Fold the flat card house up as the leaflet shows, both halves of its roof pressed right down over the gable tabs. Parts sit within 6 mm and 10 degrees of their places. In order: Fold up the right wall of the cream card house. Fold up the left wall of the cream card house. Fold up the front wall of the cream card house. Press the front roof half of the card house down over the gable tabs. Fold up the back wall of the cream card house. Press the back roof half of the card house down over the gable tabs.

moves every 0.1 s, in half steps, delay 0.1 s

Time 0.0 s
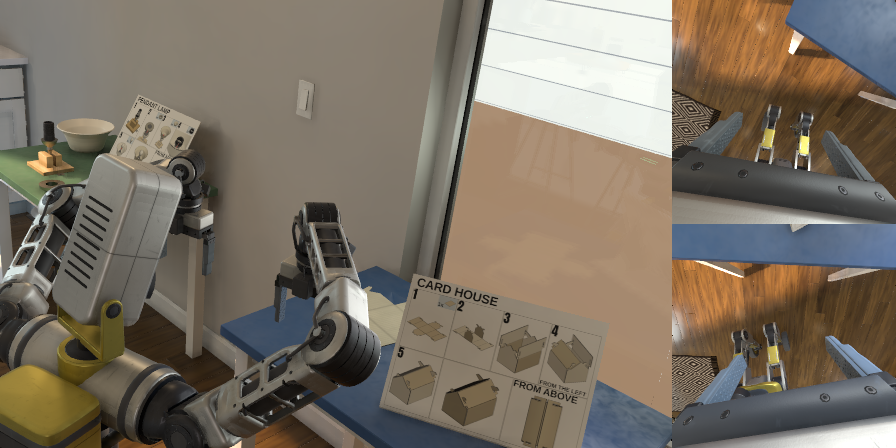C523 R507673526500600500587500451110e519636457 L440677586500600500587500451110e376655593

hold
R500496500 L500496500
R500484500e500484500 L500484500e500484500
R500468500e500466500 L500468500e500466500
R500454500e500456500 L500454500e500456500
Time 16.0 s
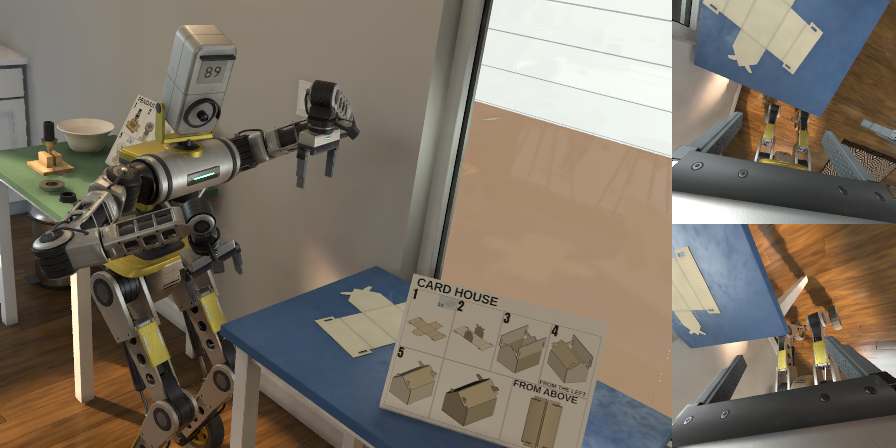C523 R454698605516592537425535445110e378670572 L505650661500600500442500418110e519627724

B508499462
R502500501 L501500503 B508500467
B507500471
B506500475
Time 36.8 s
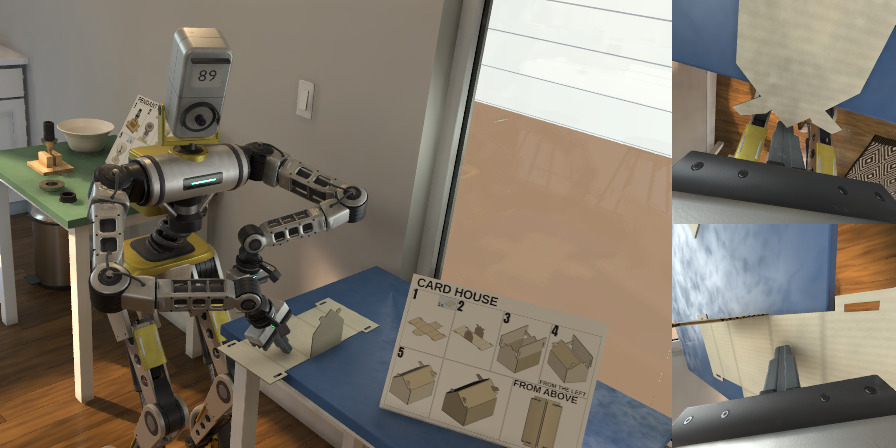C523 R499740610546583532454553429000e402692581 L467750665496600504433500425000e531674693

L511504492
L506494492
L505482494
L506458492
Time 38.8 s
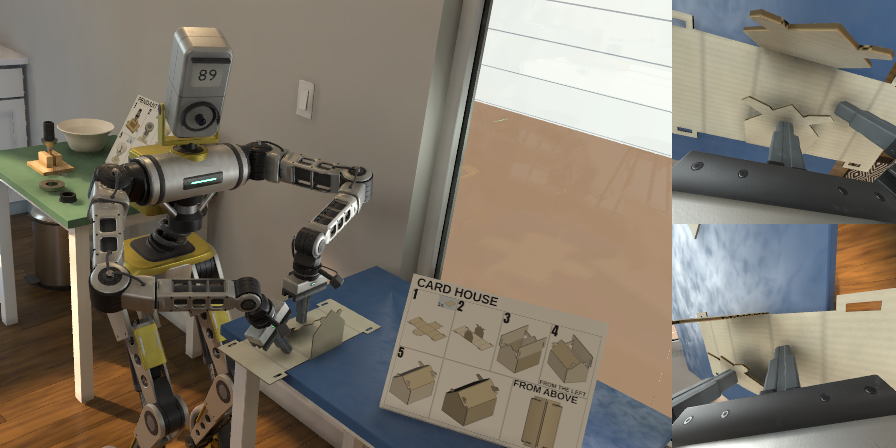C523 R499740610546583532454553429000e403692581 L506735630500600501433500425000e533662694

R498478504 L504530497
R499480502 L501516498
R500492500
hold
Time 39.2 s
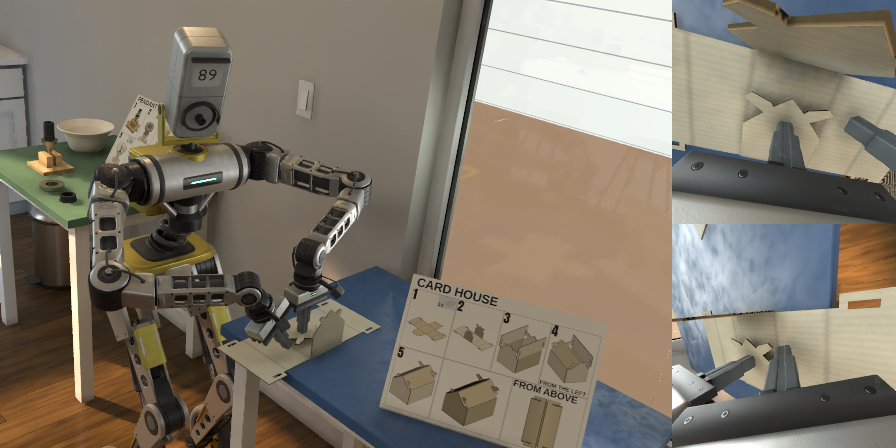C523 R499737610546583532453553429000e403691580 L507738630500600500433500425000e533664694

hold
R475498487504502504536
R447496473509504509500
R430496462510504512500
R426496460512504513500
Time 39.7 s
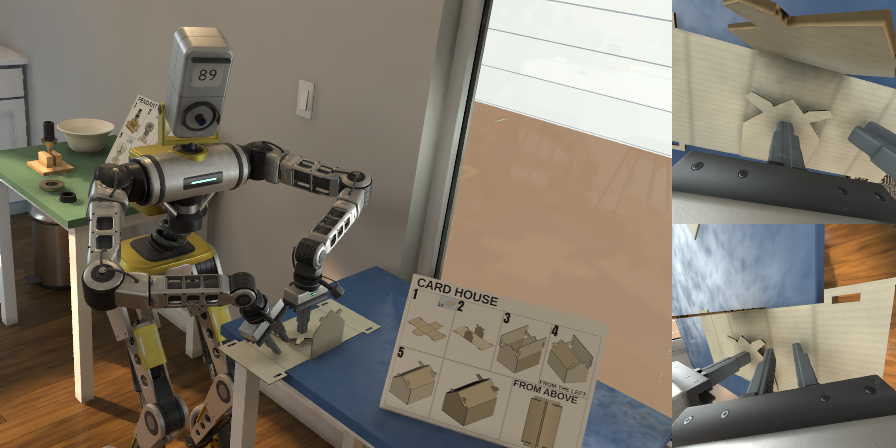C523 R491736606543584534450554432036e395690578 L507738630500600500433500425000e533664694

R422498458512504511500
R427502458511504510500
R446508466507504508500
R467510477
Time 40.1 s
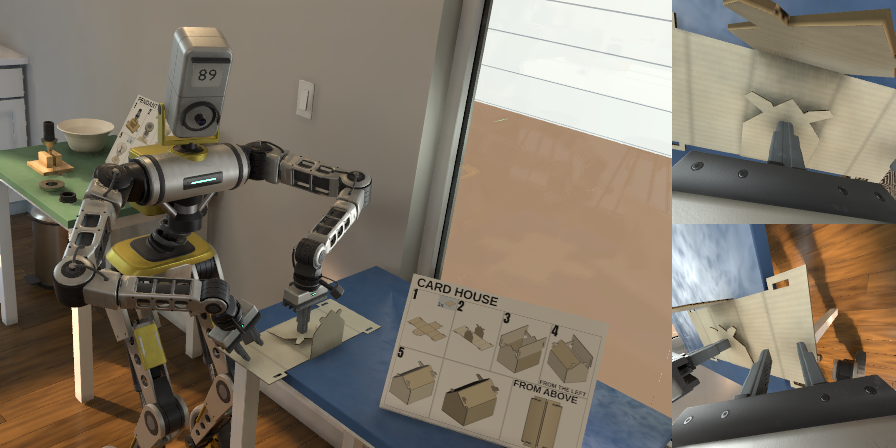C523 R477736599538584539444555437036e384688577 L507738630500600500433500425000e533664694

R486508488
hold
R501500498
hold
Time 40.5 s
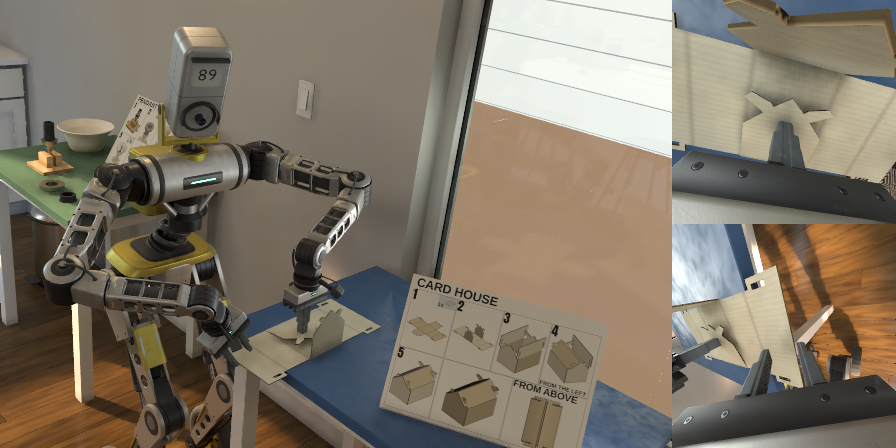C523 R473737595537584540443554439036e381688577 L507738630500600500433500425000e533664694

hold
hold
R502516501
R505528503
R509528509
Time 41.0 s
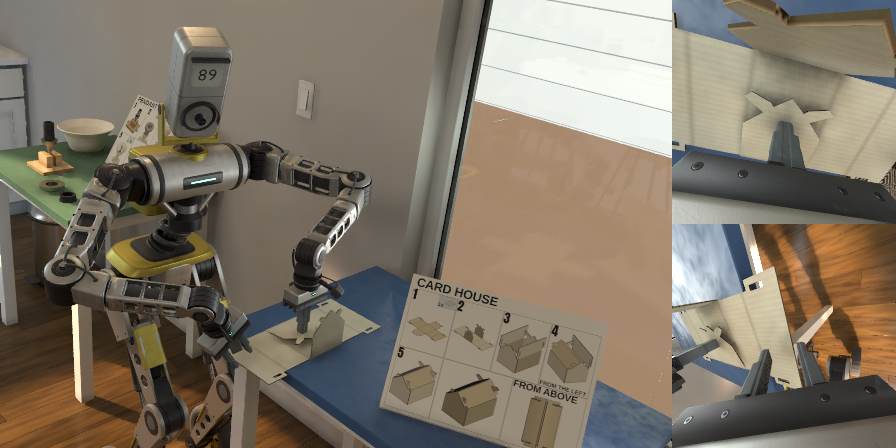C523 R473740596537584540443554439036e381689577 L507738630500600500433500425000e533664694

R513514513
R510498512
R505482507
R506466505495500506500
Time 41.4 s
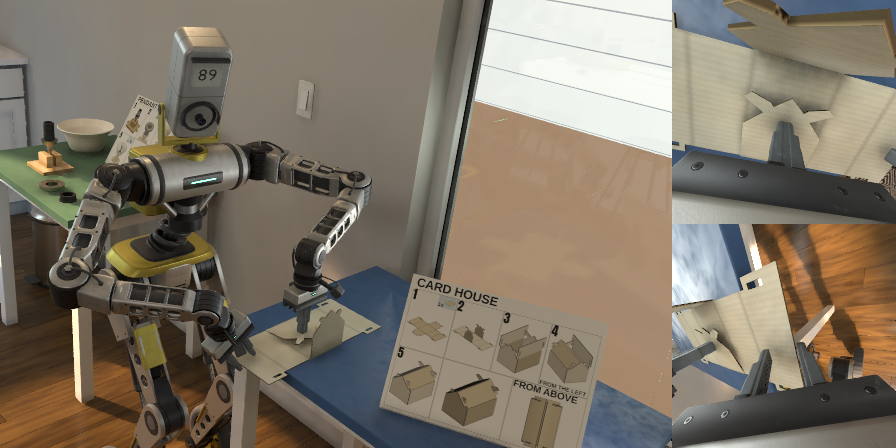C523 R475741598537584540443554439036e383690577 L507738630500600500433500425000e533664694

R512456511487500512500
R519454521483500516500
R526456529478498520500
R532464534475500523500
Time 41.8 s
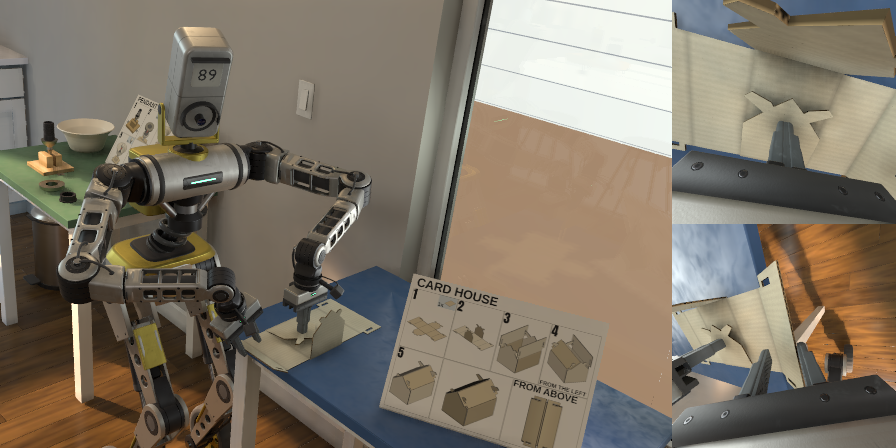C523 R478732600529590531438543434036e388685576 L507738630500600500433500425000e533664694

R535474538472500524500
R532492534473500527500
R525506526474500525500
R513508513484500514500
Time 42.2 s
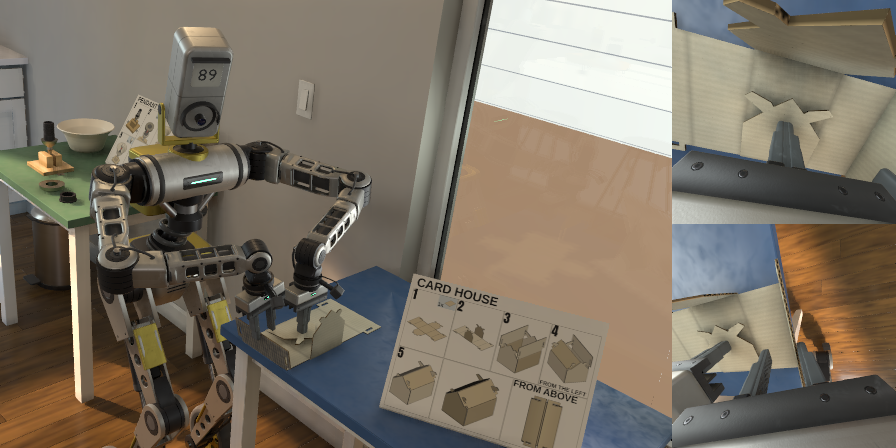C523 R485729608509599510433514427036e412678579 L507738630500600500433500425000e533664694

hold
hold
hold
R495502493500500500464 L508482493
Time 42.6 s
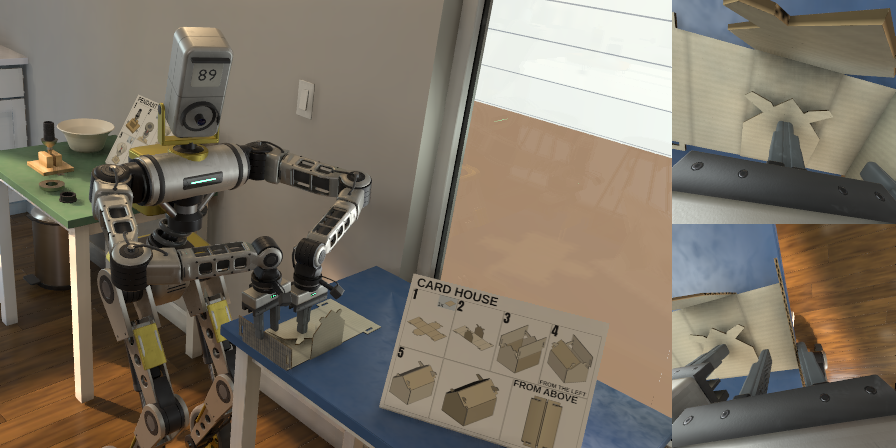C523 R486729609507599508432511427036e414677580 L507738630500600500433500425000e533664694

R488504485 L516458486500502500500
R484504483 L522440478500504500500
R487502487 L526434475
L525446477
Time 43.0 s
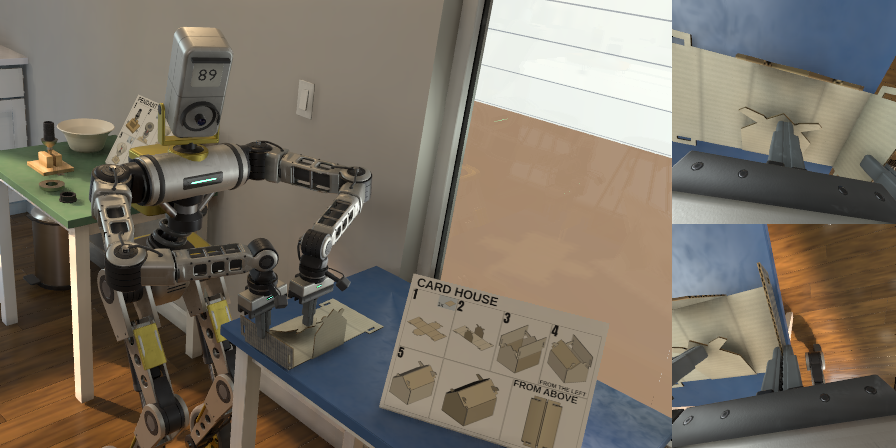C523 R483729606507599508432511427002e411678579 L511727626500600500432500427000e533659693

R499502497 L518460482
L508478493
L496490504
L478494522
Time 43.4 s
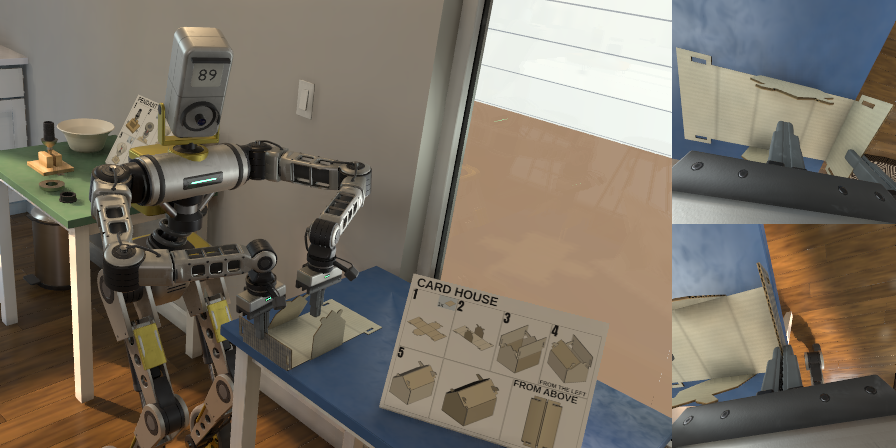C523 R483729606507599508432511427002e411678579 L513722624500600500432500427000e532657693

L461490536
L450486546504500504500
L446482549510500512500
L452478545513500513500
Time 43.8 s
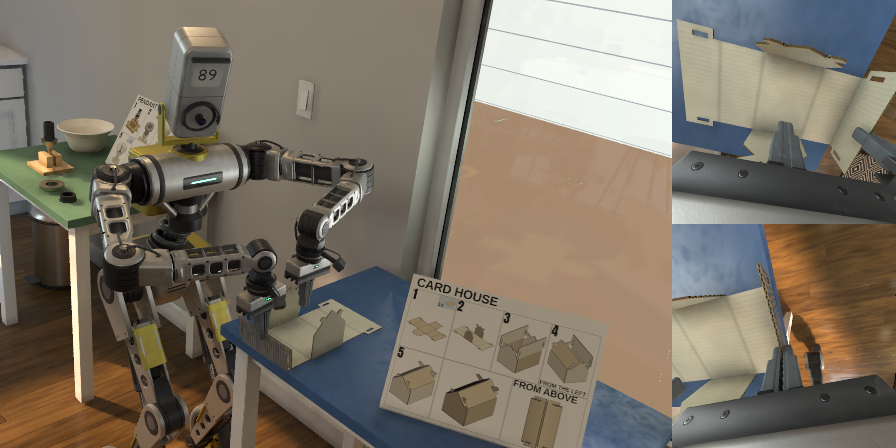C523 R483729606507599508432511427002e411678579 L505719632498600502432500427000e533656696

L460478538513500513500
L470486528509500509500
L478496520e503492508
L487500513
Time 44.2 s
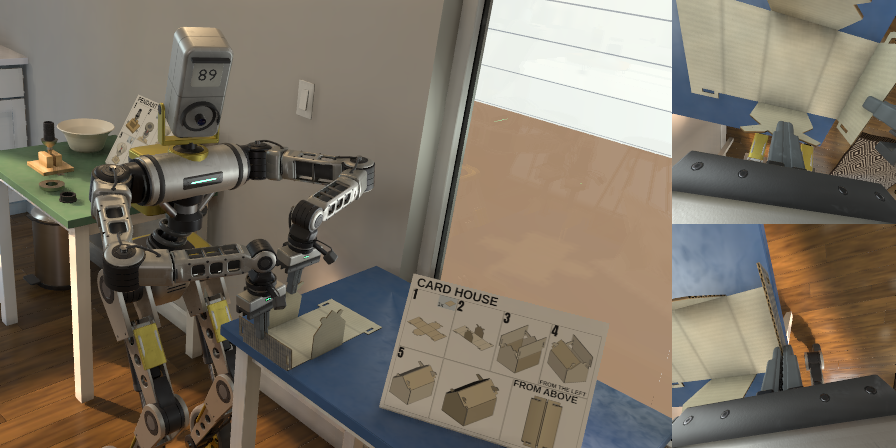C523 R483729606507599508432511427002e411678579 L497716639490599509432500427000e534655698

L493500505
L497500501
hold
hold
L507500490
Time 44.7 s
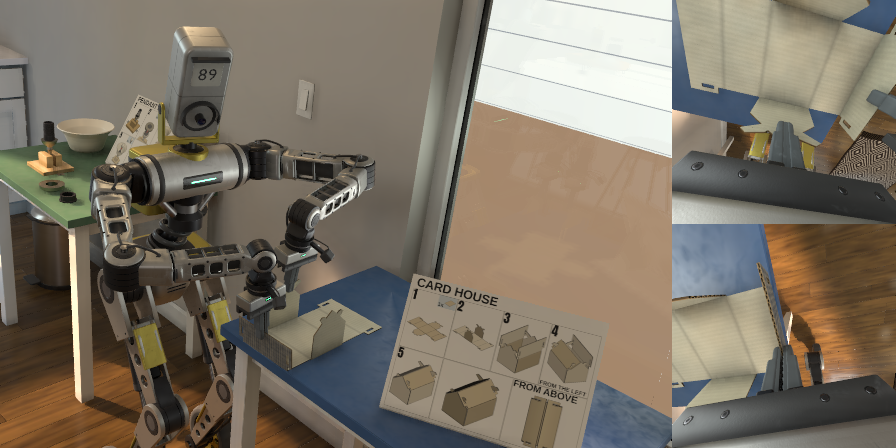C523 R483729606507599508432511427002e411677579 L495716640490599510432500427000e534654698

L517502484497500501500
L529504483488500501500
L538506488478500500500
L540518491471504508500
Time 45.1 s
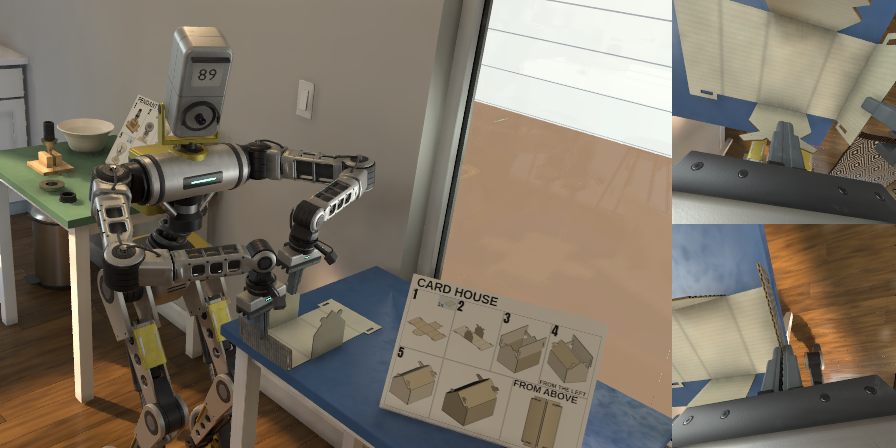C523 R483729606507599508432511427002e411677579 L499716638490599506432497427000e535655699

L541530494469508516500
L538540495476512521500
L531544496478514525500
L529548497481516529500
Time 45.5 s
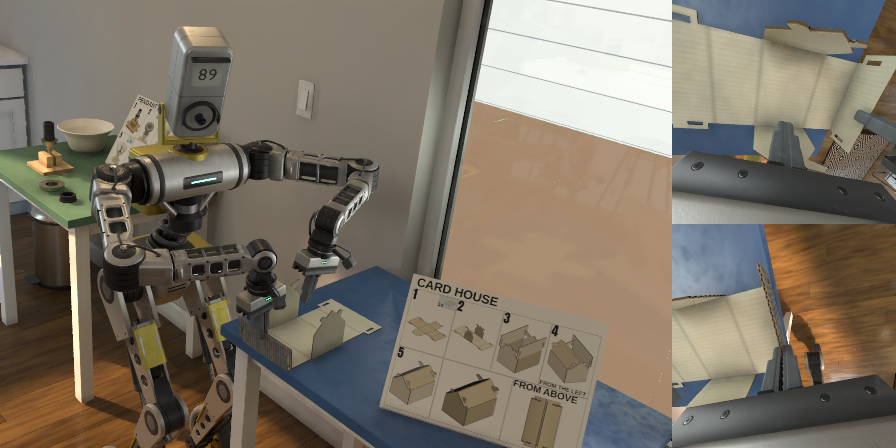C523 R483729606507599508432511427002e411677579 L508723636477596486429474434000e538664715

L528552498484516528500
L525556499486516529500
L522560500486516527500
L516550499489510517500
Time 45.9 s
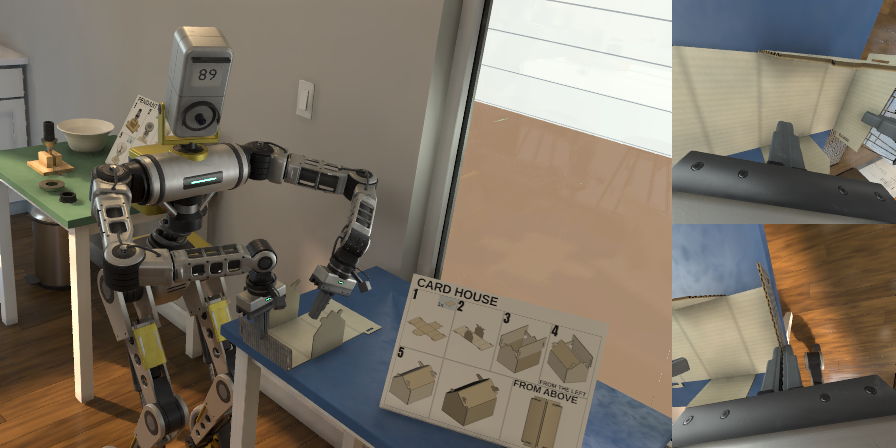C523 R483729606507599508432511427002e411677579 L513733636458588479430454445000e538672718

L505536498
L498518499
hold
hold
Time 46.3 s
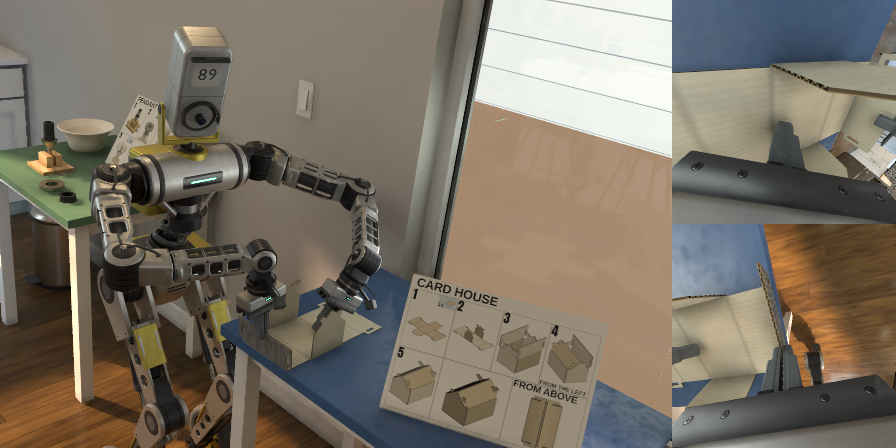C523 R483729606507599508432511427002e411677579 L515740636450584477432446451000e537677718

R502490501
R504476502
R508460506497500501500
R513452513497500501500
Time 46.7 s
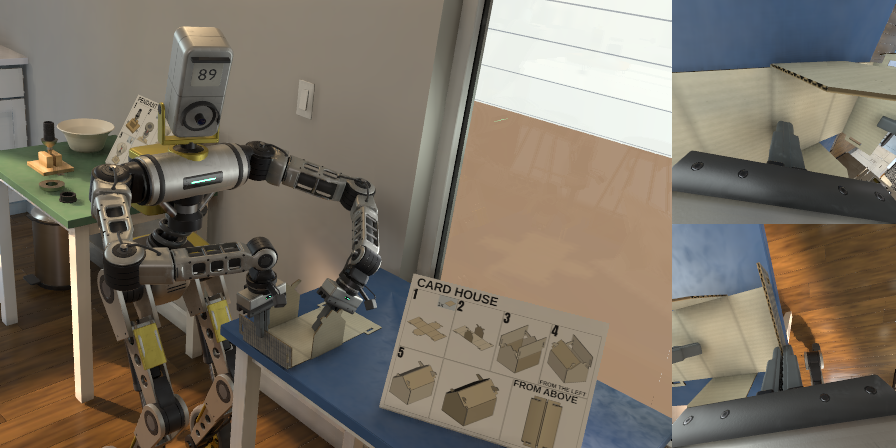C523 R483727606507599508432510427002e411676578 L515740636451584477431446451000e537677718

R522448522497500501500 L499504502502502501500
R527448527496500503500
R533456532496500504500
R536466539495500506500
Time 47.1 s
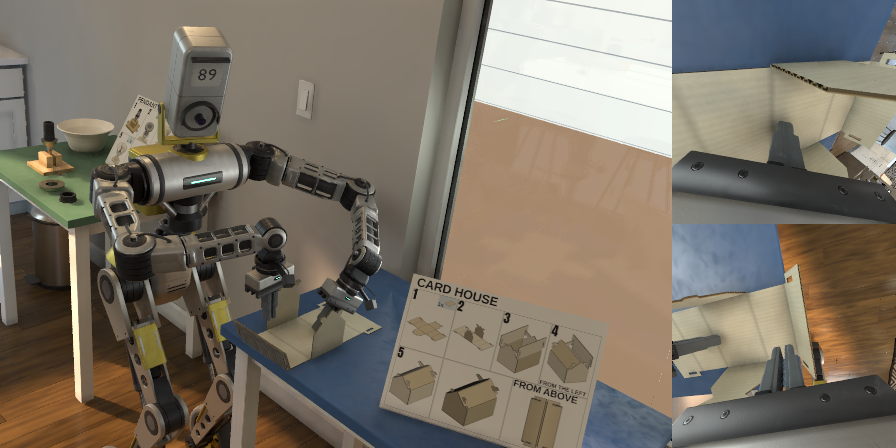C523 R487717610505600505432508427000e418671580 L515740636450584477431446451000e537677718

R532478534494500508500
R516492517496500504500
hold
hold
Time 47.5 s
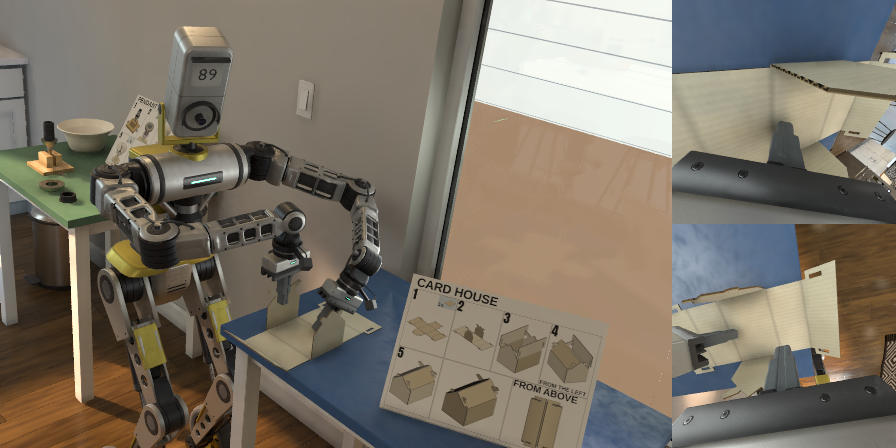C523 R493712616501600501432501427000e427667586 L515740636450584477431446451000e537677718

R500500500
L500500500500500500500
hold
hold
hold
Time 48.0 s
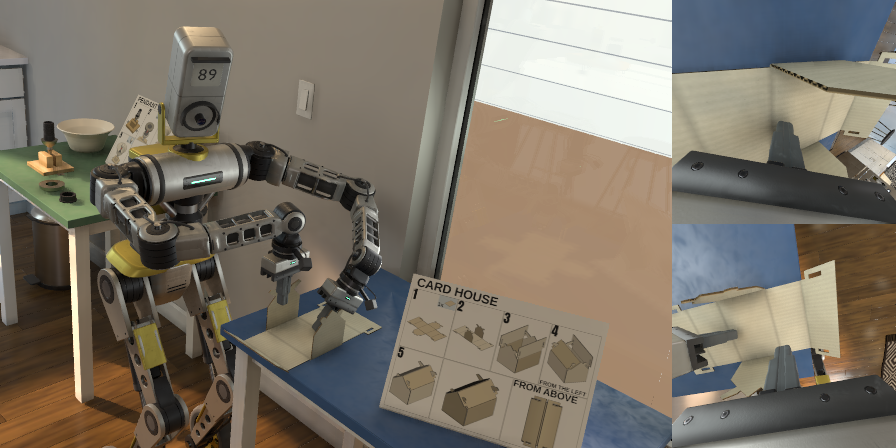C523 R493712616501600501432502427000e427667586 L515740636450583477431446452000e537677718

hold
R499502497500500500536
R490508488 L502504501
R479516476503500499500 L501504503
R465526462504500496500 L501506503
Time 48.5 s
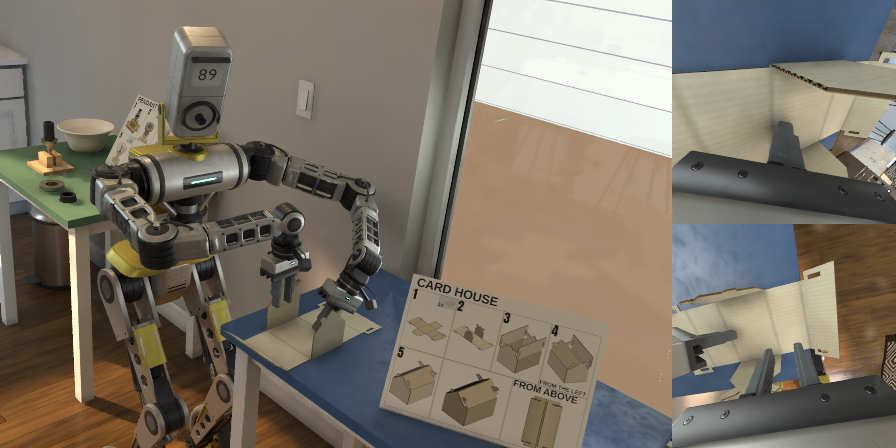C523 R492712615501600501432502427036e426667585 L515740636450584477431446452000e537677718

R456532453505500494500 L501506503503500499500
R452536449504500496500
R455540448504500496500 L501506503
R458550454504500496500
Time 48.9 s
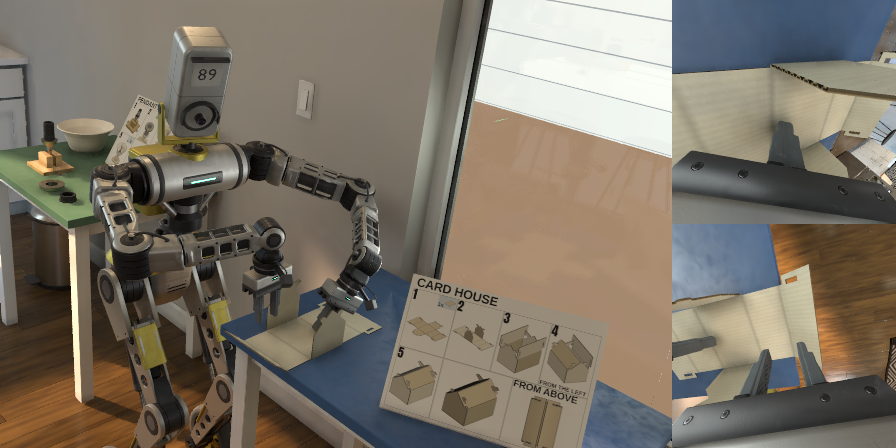C523 R483718606505600505432507427036e414671579 L515740636450584478431446451000e537677718

R465556462504500497500
R481554479503500499500
R496544494
R507522508
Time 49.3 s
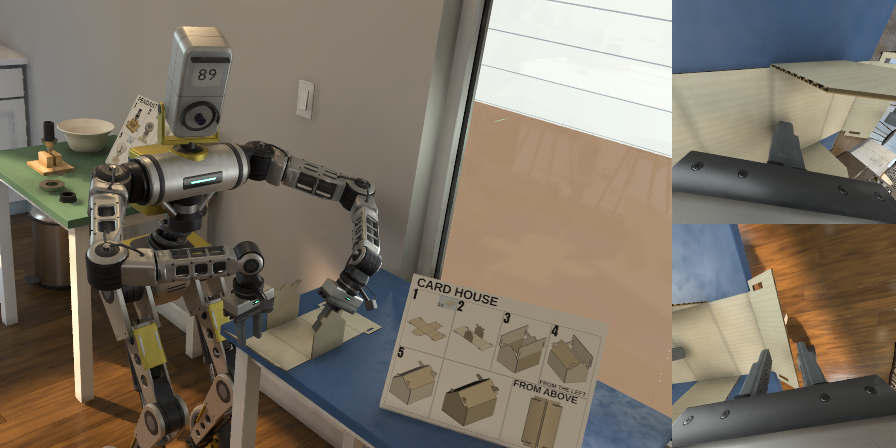C523 R476729598507599508432510427036e403677576 L515740636450584478431446451000e537677718

R516500517
R523488525
R531486531
R536488536
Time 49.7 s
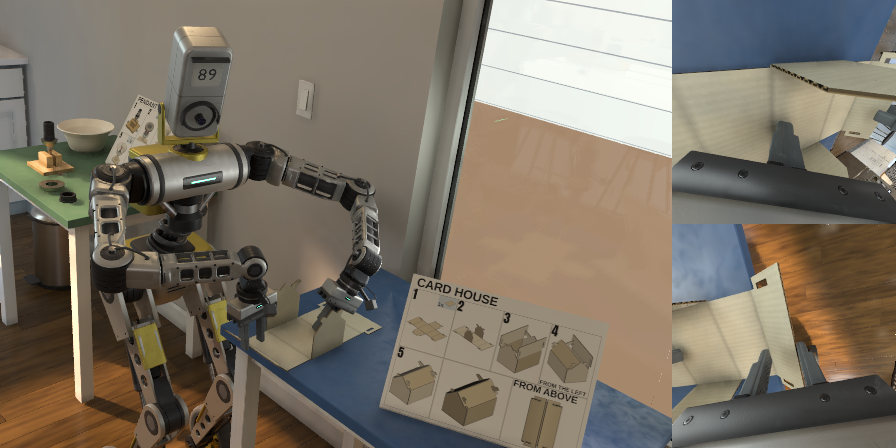C523 R479731601507599507432510427036e406678577 L515740636450584478431446451000e537677718

R534492535
R525496526
R514498516
R506498505
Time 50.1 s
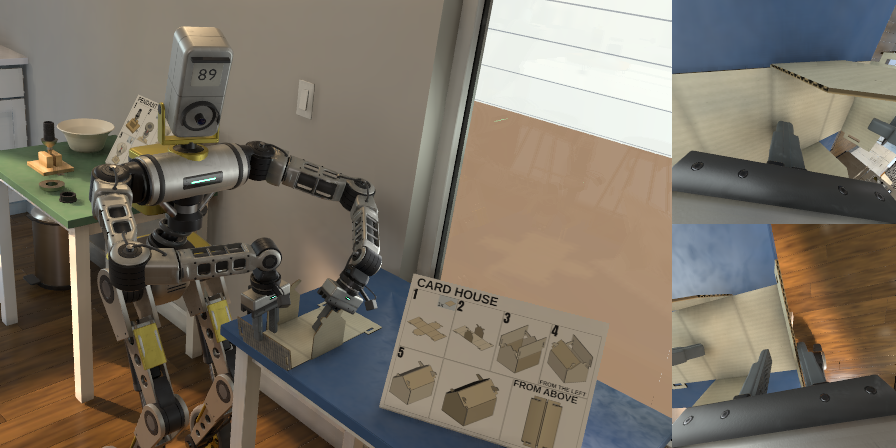C523 R486729608507599508432510427036e414677580 L515740636450584477431446451000e537677718

hold
R502500501
hold
hold
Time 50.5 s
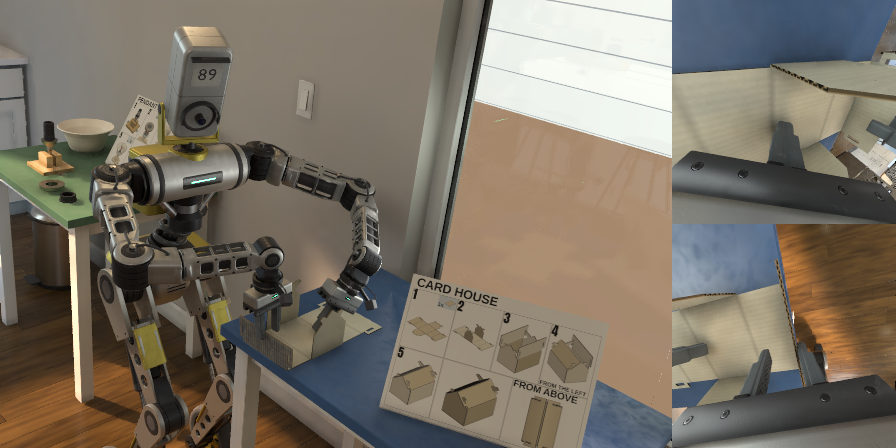C523 R486729609507599508432510427036e415677580 L515740636450584478431446451000e537677718

hold
R493502492500500500464
R487502487
R486502484
